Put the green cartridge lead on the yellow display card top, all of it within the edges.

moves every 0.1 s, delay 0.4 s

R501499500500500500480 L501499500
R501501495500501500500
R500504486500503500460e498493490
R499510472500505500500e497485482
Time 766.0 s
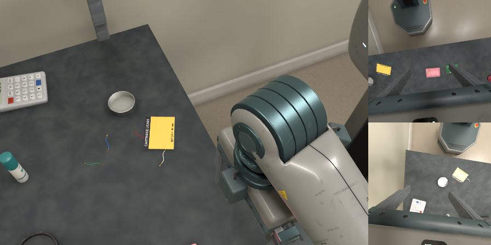C557 R452635405500600500539500408128e491603472 L521644299500600500539500408128e575612244

R497516457500507500479e496478472
R496521447500508500500e495475462
R495524442500508501480e494481455
R494526442500508501500e493493450
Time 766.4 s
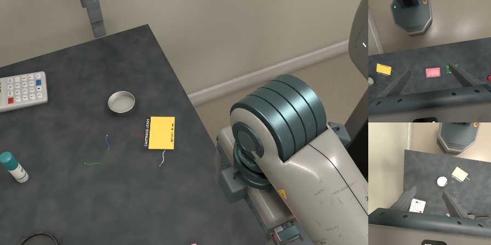C557 R452636402500600500537500407088e491603471 L521644299500600500539500408128e574612244

R495529443499508501480e492505448
R495532444499508501500
R495534446499508501500
R496537448500508501500
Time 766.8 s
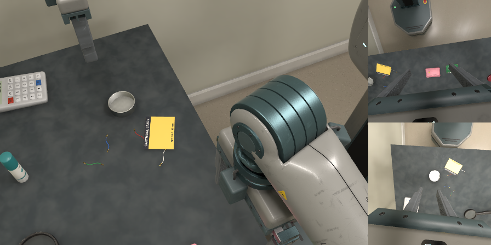C557 R450643386500600501529500404047e489595460 L521644299500600500539500408128e574612244

R496541451500508500500
R496545454499509500500
R497549459499508501500
R498550468499508501500
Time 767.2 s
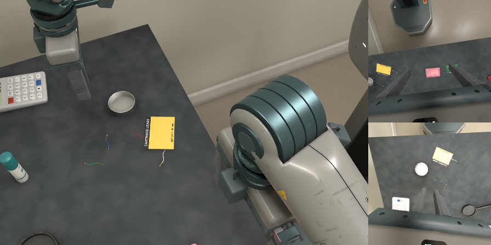C557 R447654367500600500520500402027e487597444 L521644299500600500539500408128e574612244

R499549477500508501500
R500541487500508501500
R500531494499507501500
R501519498
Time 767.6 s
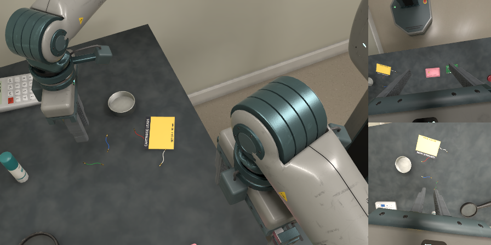C557 R446669352501600501510500401027e486605428 L521644299500600500539500408128e575612244

R501509500499502500500
hold
hold
hold
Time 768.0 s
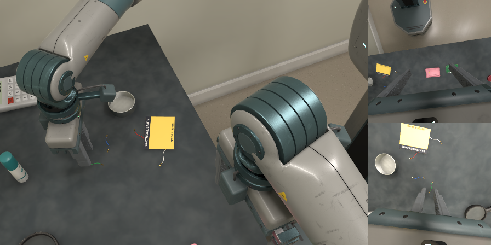C557 R445682347500600501502501400027e487613421 L521644299500600500539500408128e575612244

hold
hold
hold
R501498502
R502498502
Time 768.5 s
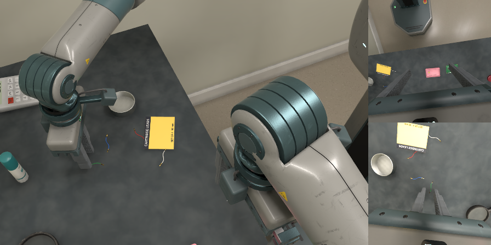C557 R445684347500600500501500400027e487614422 L521644299500600500539500408128e575612244

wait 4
R501500500
R500502500
R500503499
R500504499
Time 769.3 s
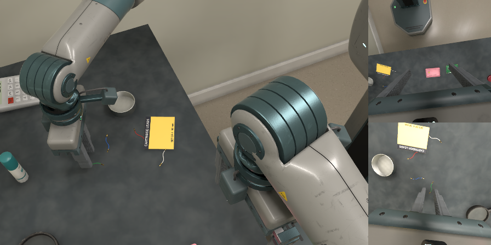C557 R445684347500600500501500400027e487614422 L521644299500600500539500408128e575612244

R500505499
R500505500
R500505500
R500504500
R500504500
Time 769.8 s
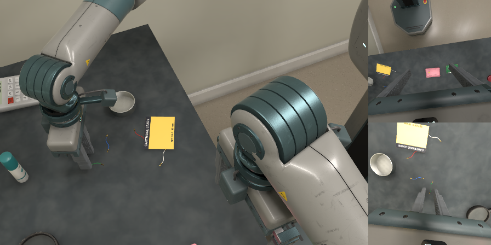C557 R445685347500600500501500400027e487615421 L521644299500600500539500408128e575612244

R501504501
R501504501
R501504501
R501503501
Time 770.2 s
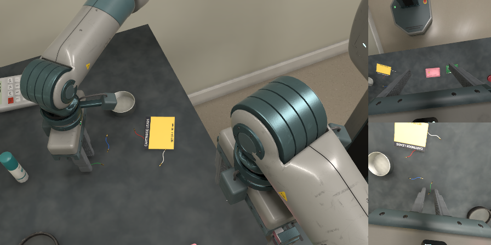C557 R445687346500600500501500400027e487616421 L521644299500600500539500408128e575612244

R501503501
R501505501
R501499501
hold
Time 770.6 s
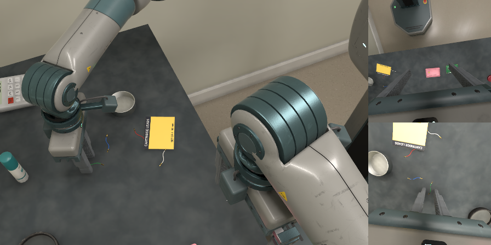C557 R445688346500600500501500400027e487617421 L521644299500600500539500408128e575612244

hold
hold
hold
hold
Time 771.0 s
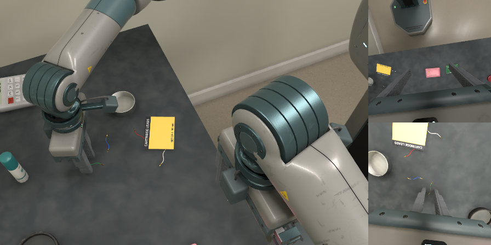C557 R445688346500600500501500400027e487617421 L522644299500600500539500408128e575612244

R501499501500500500473
hold
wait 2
R501497501
R501491501
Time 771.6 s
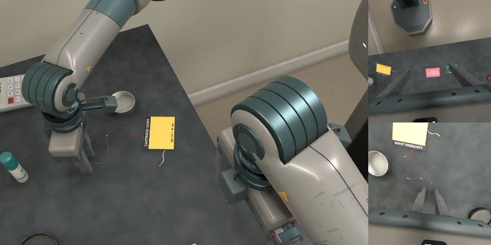C557 R445688346500600500501500400015e487617421 L521644299500600500539500408128e575612244

R501483501
R501472501
R501469501
R501476501
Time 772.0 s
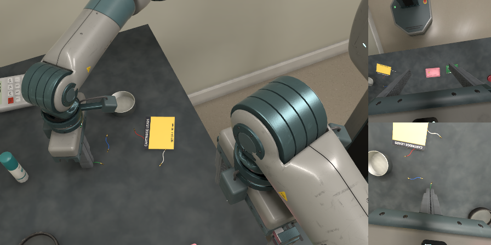C557 R445688346500600500501500400001e487617421 L521644299500600500539500408128e575612244

hold
hold
hold
hold
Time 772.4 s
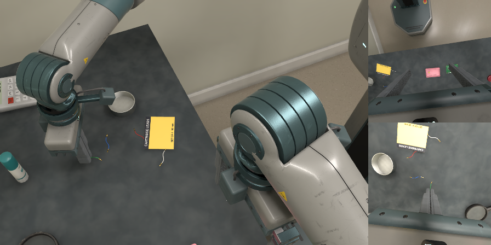C557 R445681346500600500501500400001e487613421 L521644299500600500539500408128e575612244

hold
hold
R506498503500495500500
R511496506500489500500
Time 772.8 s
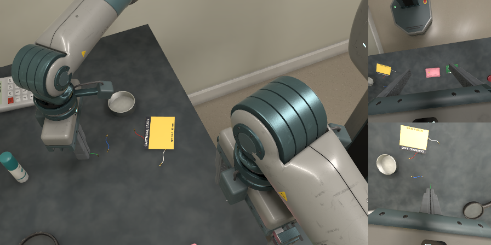C557 R445678346500600500501500400001e487611421 L521644299500600500539500408128e575612244

R520494511500483500500
R527493515500480500500
R532494518500478500500
R534495519500477500500
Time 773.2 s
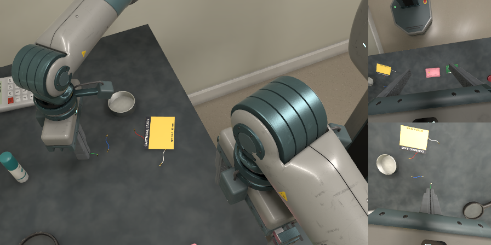C557 R445678346500600500502500400001e487611421 L521644299500600500539500408128e575612244

R534496519500476500500
R534497518500476500500
R534499518500476499500
R535501518500476499500
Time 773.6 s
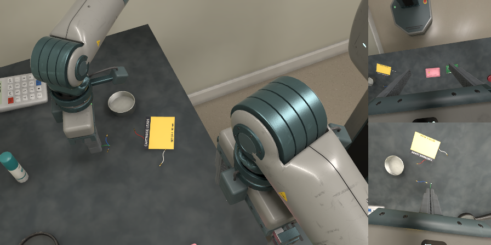C557 R452677350500600500523500403001e486610429 L521644299500600500539500408128e575612244

R534504519500477499500
R534506518500477499500
R531509517500477499500
R527511515500477499500
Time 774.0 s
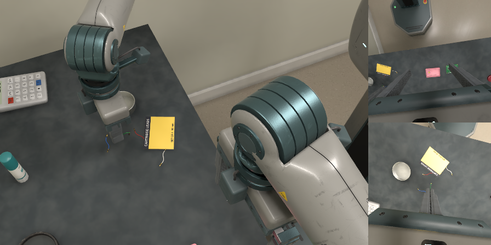C557 R463676356499600500548500412001e485610439 L521644299500600500539500408128e575612244

R520512511500479500500
R513510507500483500500
R507506503501489500500
R504503502
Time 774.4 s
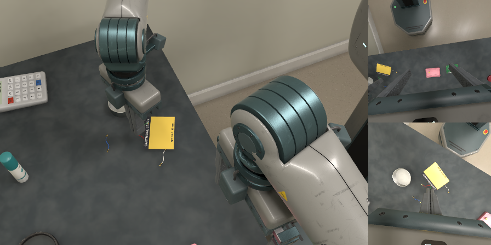C557 R474678362499600499570500428001e486612447 L521644299500600500539500408128e575612244

hold
R501499501500500499500
R501499501
hold
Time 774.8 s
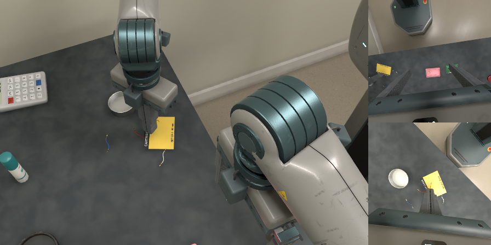C557 R479682365499600499583500445001e486614450 L521644299500600500539500408128e575612244

hold
R501499500
hold
R504504499
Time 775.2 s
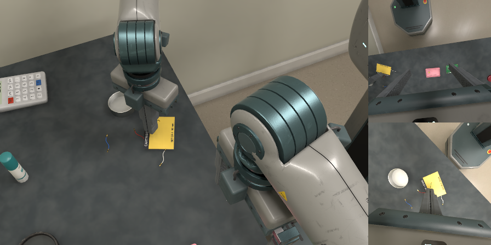C557 R480682365500600500584500446001e486614450 L521644299500600500539500408128e574612244

R508509498
R511512496
R511511495
R509508495
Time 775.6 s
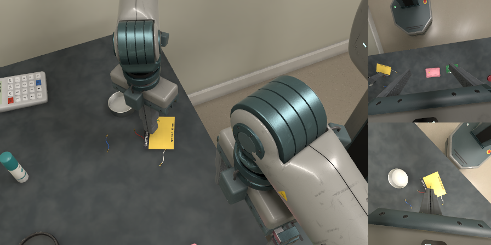C557 R480682365500600500584500446001e486614450 L521644299500600500539500408128e574612244

R507505496500500501514
R505503498
hold
hold
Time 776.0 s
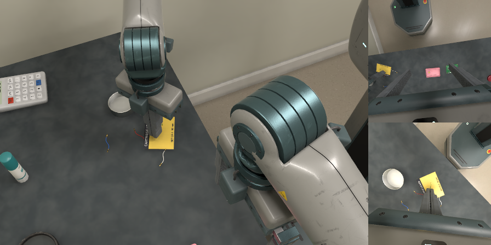C557 R482685364500600500584500446001e486616449 L521644299500600500539500408128e575612244

hold
hold
hold
R501491500e499493498
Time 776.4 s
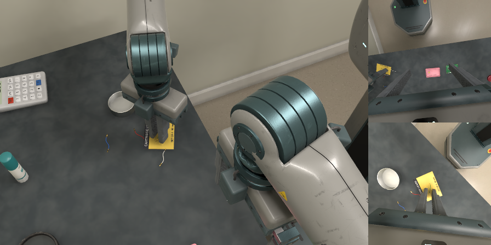C557 R484687362500600500584500446015e486617447 L521644299500600500539500408128e575612244

R501481501500500500517
R503465502
R505452504500500500534
R509445506
R512446508500500500513
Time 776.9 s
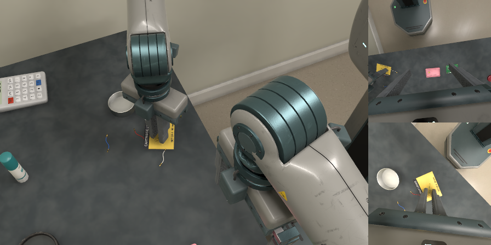C557 R484687362500600500584500446015e486617447 L521644299500600500539500408128e575612244

R513454509
R512465509
R509479507
hold
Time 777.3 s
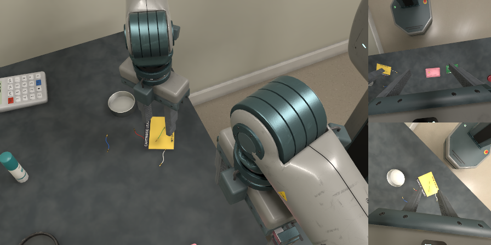C557 R485674363500600500584500446051e486609448 L521644299500600500539500408128e574613244

hold
hold
R501499500
hold
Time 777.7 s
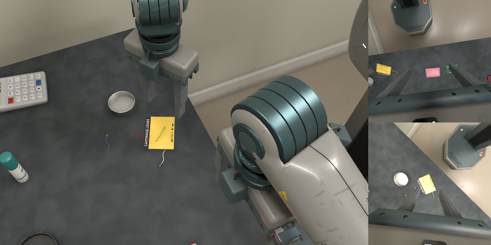C557 R489661366499600499584500446064e487602451 L521644299500600500539500408128e574613244

hold
R501499499
hold
hold
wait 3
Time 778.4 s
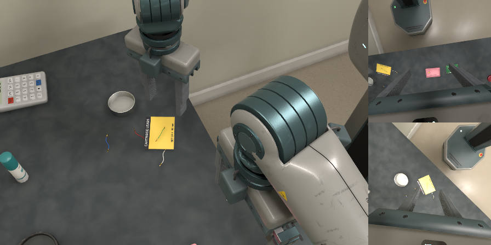C557 R489660366500600500584500446064e487602451 L521644299500600500539500408128e574613244

hold
hold
hold
hold
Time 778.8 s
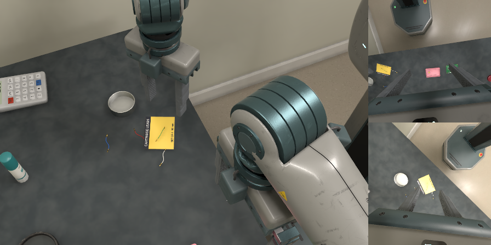C557 R489660366500600500584500446064e487602450 L521644299500600500539500408128e574613244

hold
hold
hold
hold
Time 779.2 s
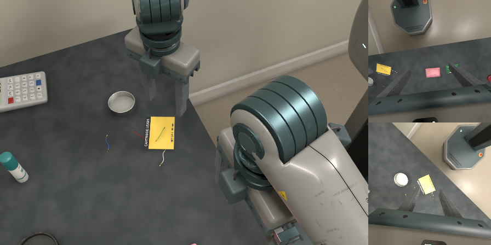C557 R489660366500600500584500446064e487602450 L521644299500600500539500408128e574613244

done
